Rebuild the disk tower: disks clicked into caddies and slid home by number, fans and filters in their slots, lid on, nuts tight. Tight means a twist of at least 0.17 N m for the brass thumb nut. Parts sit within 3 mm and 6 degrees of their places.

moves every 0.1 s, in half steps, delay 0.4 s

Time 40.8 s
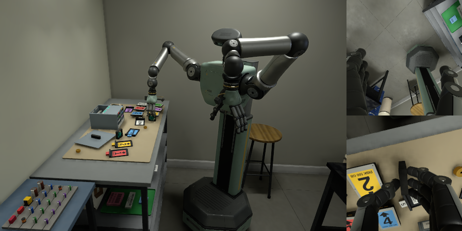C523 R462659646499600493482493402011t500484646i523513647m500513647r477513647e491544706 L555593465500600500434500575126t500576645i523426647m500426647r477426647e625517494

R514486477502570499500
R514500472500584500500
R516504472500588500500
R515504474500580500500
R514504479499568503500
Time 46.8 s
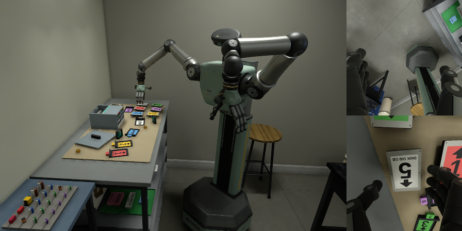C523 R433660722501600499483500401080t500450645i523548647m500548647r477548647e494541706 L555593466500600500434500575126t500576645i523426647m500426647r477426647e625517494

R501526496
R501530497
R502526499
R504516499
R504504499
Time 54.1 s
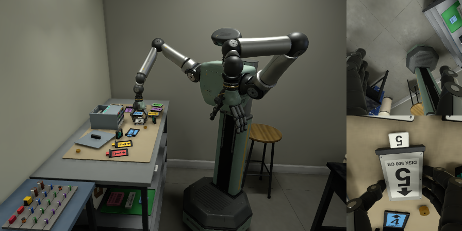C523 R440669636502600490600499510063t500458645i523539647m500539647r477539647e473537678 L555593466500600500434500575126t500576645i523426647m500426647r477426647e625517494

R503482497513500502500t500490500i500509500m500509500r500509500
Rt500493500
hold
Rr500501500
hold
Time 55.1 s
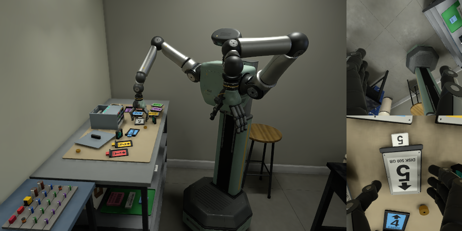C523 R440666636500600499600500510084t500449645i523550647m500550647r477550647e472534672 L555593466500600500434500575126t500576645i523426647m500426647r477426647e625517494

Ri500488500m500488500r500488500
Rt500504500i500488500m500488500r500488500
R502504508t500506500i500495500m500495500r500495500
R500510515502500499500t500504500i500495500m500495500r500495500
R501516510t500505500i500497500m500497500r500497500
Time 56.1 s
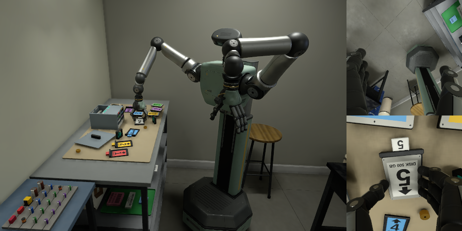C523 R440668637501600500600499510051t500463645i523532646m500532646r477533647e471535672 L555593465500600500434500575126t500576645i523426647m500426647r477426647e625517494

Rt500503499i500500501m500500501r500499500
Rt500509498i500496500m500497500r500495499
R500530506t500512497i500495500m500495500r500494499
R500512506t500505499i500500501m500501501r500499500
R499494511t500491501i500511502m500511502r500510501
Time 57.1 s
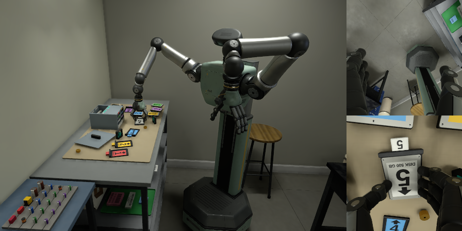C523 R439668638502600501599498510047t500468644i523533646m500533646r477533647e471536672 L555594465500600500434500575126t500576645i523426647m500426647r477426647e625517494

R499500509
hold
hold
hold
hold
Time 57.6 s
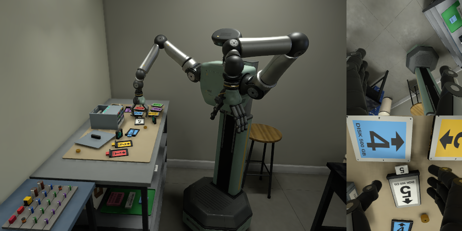C523 R439663650502600500600498503083t500449645i523550647m500550647r477550647e477532679 L555593466500600500434500575126t500576645i523426647m500426647r477426647e625517494

R504498501
hold
hold
R502510499
R503524501500498500500
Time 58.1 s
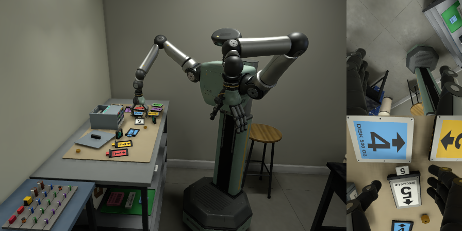C523 R438663650502600500600498503084t500448645i523550647m500550647r477550647e477532679 L555593466500600500434500575126t500576645i523426647m500426647r477426647e625517494

R501532502
R498528501
R500516500
hold
hold
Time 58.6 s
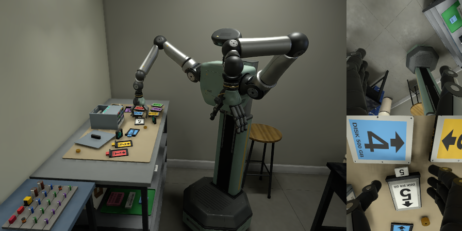C523 R439666650503600500600497504084t500448645i523550647m500550647r477550647e476534679 L555593465500600500434500575126t500576645i523426647m500426647r477426647e625517494

hold
R503498501t500504500i500499500m500498500r500499500
Rt500508500i500496500m500495500r500495500
Rt500511500i500492500m500491500r500492500
Rt500510500i500489500m500489500r500489500
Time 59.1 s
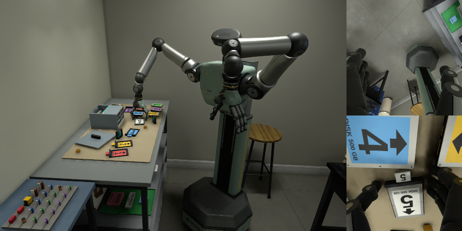C523 R438670650503600500600497504084t500448645i523550647m500550647r477550647e473537679 L555593466500600500434500575126t500576645i523426647m500426647r477426647e625517494

Ri500489500m500488500r500488500
Rt500493500i500489500m500501500r500498500
Ri500488500m500501500r500501500
Ri500488500
Rt500497500i500488500
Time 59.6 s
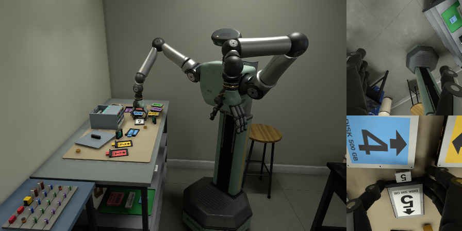C523 R438670650503600500600497504069t500456645i523542647m500543647r477543647e473537679 L555593466500600500434500575126t500576645i523426647m500426647r477426647e625517494

Rt500508500i500498499m500496500r500496500
Rt500523498i500495498m500489499r500489499
Rt500536493i500490496m500482498r500482498
Rt500536491i500487496m500481497r500481497
Rt500536490i500486496m500475496r500476496
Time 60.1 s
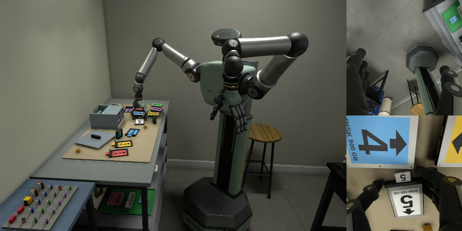C523 R438670650503600500600497504075t500450645i523526647m500543647r477544647e473537679 L555593466500600500434500575126t500576645i523426647m500426647r477426647e625517494

R504496499t500535490m500472495r500475496
R503478497
R501454491r500476496
R500432473500504500500
R498424453500514500500e518460478
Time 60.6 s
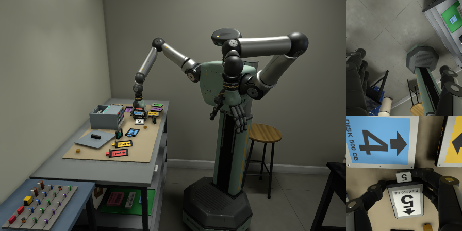C523 R438670650503600500600497504065t500459645i523519644m500542647r477541646e474537679 L555593466500600500434500575126t500576645i523426647m500426647r477426647e625517494

R498450440499542503500e504480480
R499480437499570504500
R501496437499586504500
R501500437497588505500
R502500439495588504500
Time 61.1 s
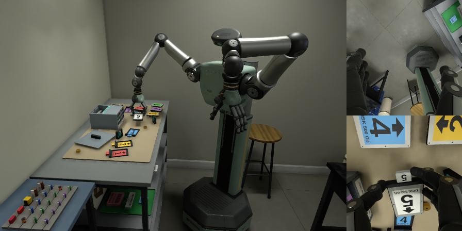C523 R437656643502600500600498496065t500459645i523519644m500542647r477540647e478529677 L555593466500600500434500575126t500576645i523426647m500426647r477426647e625517494

R502498439493588504500
R501502443493588504500e477516472
R503510449495586504500e475516468
R502520466495576504500e477524480
R502528487492562502500e483528493
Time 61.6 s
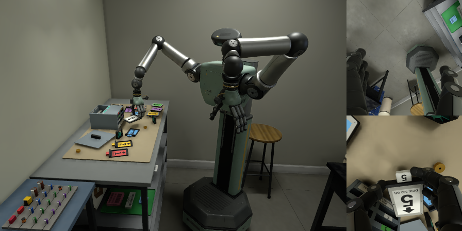C523 R437655625498600499567501425065t500459645i523519644m500542647r477540647e473533674 L555593466500600500434500575126t500576645i523426647m500426647r477426647e625517494

R501518497494536502500e491518499
Re495508497
hold
hold
R492498502499498498500
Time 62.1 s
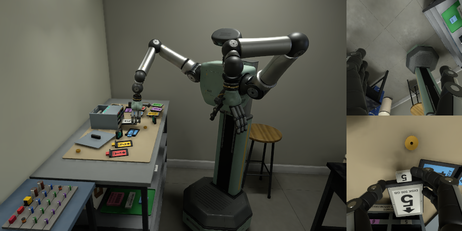C523 R437661616494600498504498400065t500459645i523519644m500542647r477540647e468539669 L555593465500600500434500575126t500576645i523426647m500426647r477426647e625517494

R482496503496496495500
R478496505
R478498505499500498500
R488498508
R496496508501502502500
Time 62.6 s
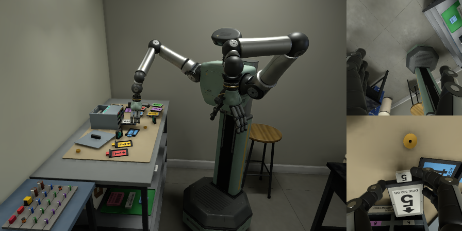C523 R436661616495600497503497400065t500459645i523519644m500542647r477540647e467540669 L555593465500600500434500575126t500576645i523426647m500426647r477426647e625517494

R497496497501512502500
R491498486500522500500
R483498486500520500500
R478498490501514502500
hold
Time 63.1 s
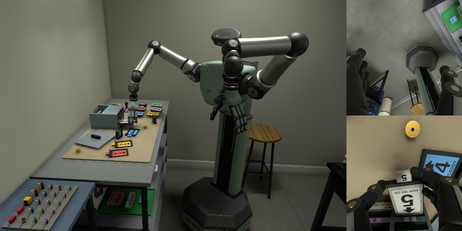C523 R432661617496600496502496400065t500459645i523519644m500542647r477540647e467541669 L555593465500600500434500575126t500576645i523426647m500426647r477426647e625517494

R497496499
R503496501
hold
R498498501
R482498502
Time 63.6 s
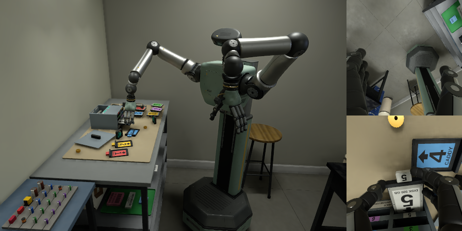C523 R428661614496600497490497401065t500459645i523519644m500542647r477540647e465541665 L555593465500600500434500575126t500576645i523426647m500426647r477426647e625517494

R463500503
R455500504
R457500503
R473498502
hold
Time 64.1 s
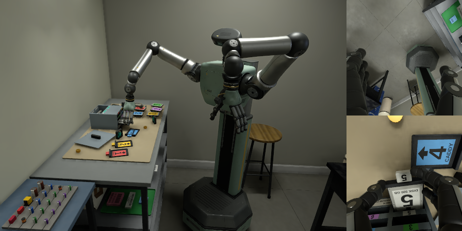C523 R425661614496600497490497401065t500459645i523519644m500542647r477540647e465542665 L555593465500600500434500575126t500576645i523426647m500426647r477426647e625517494

hold
hold
R500498500500500500500t500527494i500493499m500479497r500482498
R496500501t500509499i500497500m500493500r500494500
Rt500499500i500501500m500501500r500501500
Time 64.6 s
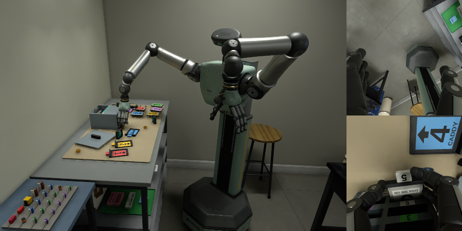C523 R417661614496600497490497401065t500459645i523519644m500542647r477540647e463543661 L555593465500600500434500575126t500576645i523426647m500426647r477426647e625517494

hold
Rm500501500r500501500
R504498501t500499500i500501500
R512502498503496495500t500498500i500503500m500503500r500503500
R525506494506492492500t500494500i500511501m500507500r500507500
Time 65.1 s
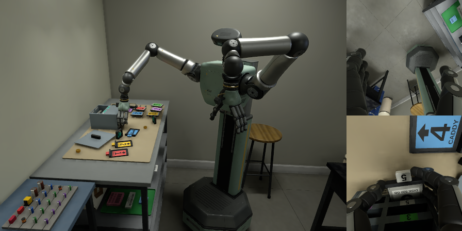C523 R416661614496600497490497401068t500457645i523520645m500543647r477541647e463544661 L555593465500600500434500575126t500576645i523426647m500426647r477426647e625517494

R543506491506492494500t500490500i500518502m500510500r500511500
R556502491i500522502r500510500
R564498510t500495500i500520501r500505500
R562498531i500514500m500501499r500500499
R544498553m500499499r500497499
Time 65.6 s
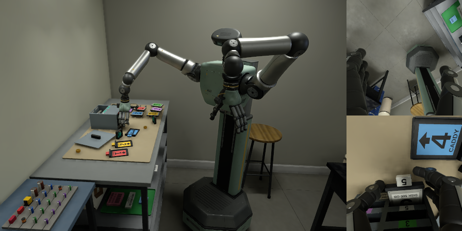C523 R420663614500600500493500400076t500454645i523526645m500548647r477546647e463543658 L555593466500600500434500575126t500576645i523426647m500426647r477426647e625517494

R521500562m500497500r500498500
R502500547m500497500
R487500527i500501500
R470498511
R456496505
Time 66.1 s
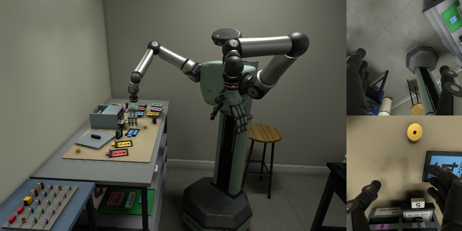C523 R434663621500600500494500400087t500448645i523549647m500553646r477551646e466542668 L555593466500600500434500575126t500576645i523426647m500426647r477426647e625517494

R455496504
R461496504
R477496501
R491498499
R496498501
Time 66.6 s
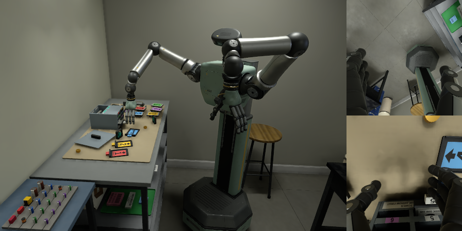C523 R426663626500600500494500400085t500448645i523550647m500551647r477551647e466543671 L555593465500600500434500575126t500576645i523426647m500426647r477426647e625517494

R497496503
R493498504
R488498502r500499500
hold
hold
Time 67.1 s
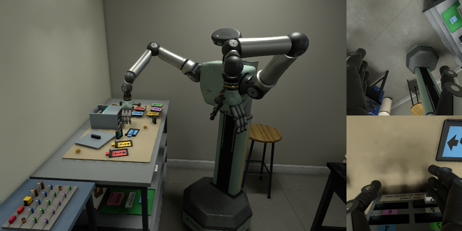C523 R421663627500600500494500400085t500448645i523550647m500551647r477551647e465544668 L555593466500600500434500575126t500576645i523426647m500426647r477426647e625517494

hold
R518486503t500503500i500497500m500496500r500497500
R531470505t500507500i500493500m500493500r500494500
R522434516t500510500i500490500m500490500r500491500
R504402528t500511500i500488500m500489500r500489500
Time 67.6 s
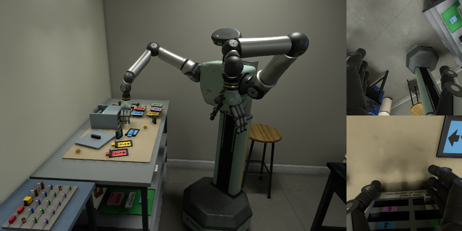C523 R419663627500600500494500400085t500448645i523550647m500551647r477550647e465544667 L555593465500600500434500575126t500576645i523426647m500426647r477426647e625517494

R493388538i500488500m500488500r500488500e542450520
R488394550t500506500i500488500m500488500r500488500e541452517
R480412571t500506500i500494500m500489500r500489500e538464522
R477436593t500508500i500495500m500495500r500495500
R473464609t500510500i500496500m500496500r500496500
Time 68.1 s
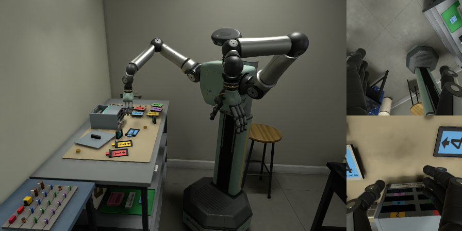C523 R422646631500600500494500400066t500457645i523540647m500540647r477540647e471537675 L555593466500600500434500575126t500576645i523426647m500426647r477426647e625517494

R470488614t500508499i500494499m500496499r500495499
R469508614t500501500i500499500m500498500r500498500
R468522613t500501500i500499500
R471534609t500506499i500498500m500498500r500498500
R473544607t500516496i500492498m500492498r500492498
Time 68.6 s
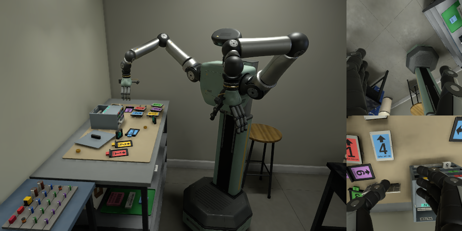C523 R416629654500600499494499400045t500466645i523530647m500529647r477529647e481530683 L555593466500600500434500575126t500576645i523426647m500426647r477426647e625517494

R473552603t500502500i500499500m500501500r500501500
R477556593i500502500m500502500r500502500
R481546575m500504501
R487530552
R496514528
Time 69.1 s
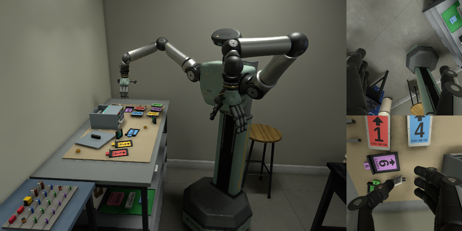C523 R406638684501600499494499400031t500475643i523524646m500524646r477524646e479537688 L555593466500600500434500575126t500576645i523426647m500426647r477426647e625517494

hold
R502496499
hold
hold
hold
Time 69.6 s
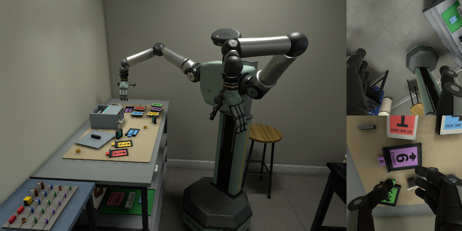C523 R402648699501600500494500400038t500471645i523528646m500527646r477527646e474546689 L555593466500600500434500575126t500576645i523426647m500426647r477426647e625517494

hold
R504496499
R503496497
hold
R504498499
hold
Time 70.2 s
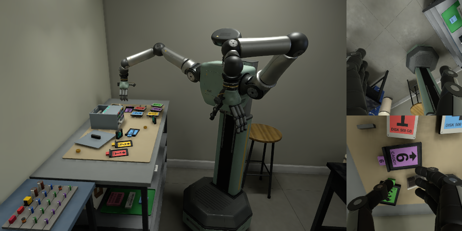C523 R402648699500600500494500400038t500471645i523528646m500527646r477527646e474546689 L555593466500600500434500575126t500576645i523426647m500426647r477426647e625517494

hold
B500496500
B499484501
B497469503
B497459504
B497460503
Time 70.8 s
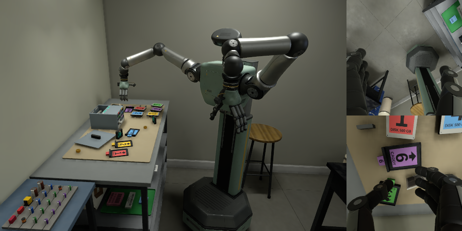C523 R402648699500600500494500400038t500471645i523528646m500527646r477527646e474546689 L555593466500600500434500575126t500576645i523426647m500426647r477426647e625517494

B497468502
B498484501
hold
hold
hold
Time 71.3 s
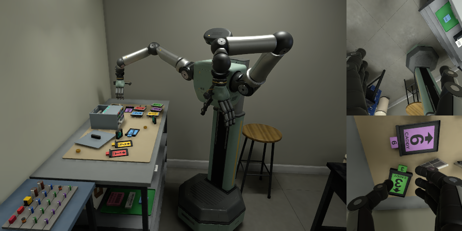C523 R390649712501600499495500400038t500471645i523528646m500527646r477527646e464546701 L545592481500600500434501575126t500576645i523426647m500426647r477426647e617517507

hold
hold
hold
hold
hold
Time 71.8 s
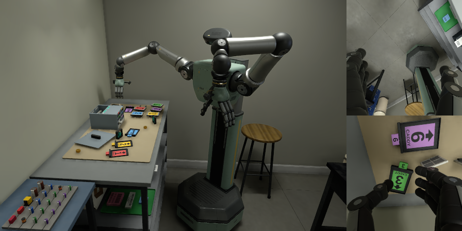C523 R390646711500600500496500400039t500471645i523528646m500527646r477527646e462546704 L546594479500600501433499575126t500576645i523426647m500426647r477426647e615517510

hold
R498470501500492500500
R493440504500482500500
R488408508500472500500
R485384507500464500500
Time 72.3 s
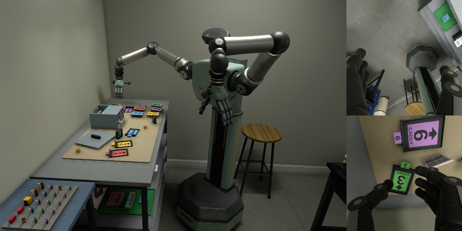C523 R389647713500600500495500400039t500471645i523528646m500527646r477527646e462546704 L545593481500600500434500575126t500576645i523426647m500426647r477426647e614517511

R485374505499460498500
R485372505499460498500
R485372505500456500500
R489378505500450500500
R506396498499434498500
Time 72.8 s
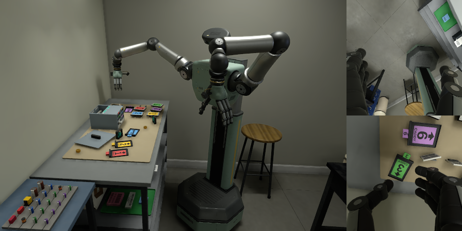C523 R385626714500600500519499402039t500471645i523528646m500527646r477527646e462538698 L545593481500600500434500575126t500576645i523426647m500426647r477426647e615517511

R522424491499418498500
R534486487497418499500
R538548488497426499500
R525596492497452499500
R511618496500478500500
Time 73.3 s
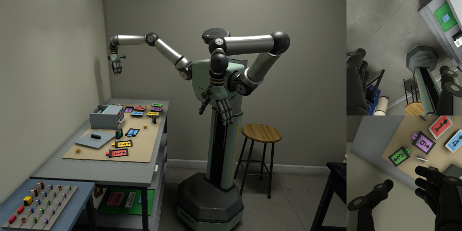C523 R383595715502600499566498425039t500471645i523528646m500527646r477527646e462528683 L545593481500600500434500575126t500576645i523426647m500426647r477426647e615517511

R504628499
R502624499
R503624501
R503622501
R503620501
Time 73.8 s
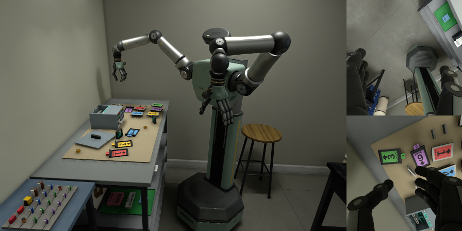C523 R389615712503600499593496463039t500471645i523528646m500527646r477527646e467524687 L545593481500600500434500575126t500576645i523426647m500426647r477426647e615517511

R502616499
R502596499
R504570499
R504536501
hold
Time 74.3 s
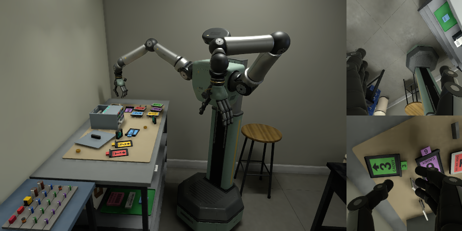C523 R389649712504600499593496463039t500471645i523528646m500527646r477527646e460539694 L545593481500600500434500575126t500576645i523426647m500426647r477426647e615517511

hold
hold
R502512499
R500526500
R503530501
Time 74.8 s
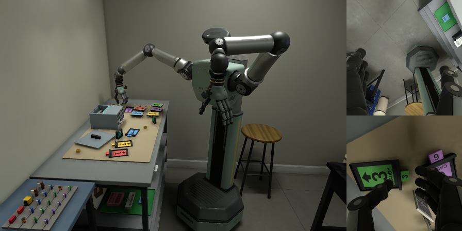C523 R389663713503600499593497463039t500471645i523528646m500527646r477527646e456549696 L545593481500600500434500575126t500576645i523426647m500426647r477426647e615517511

R503526501
R504514499
hold
hold
hold
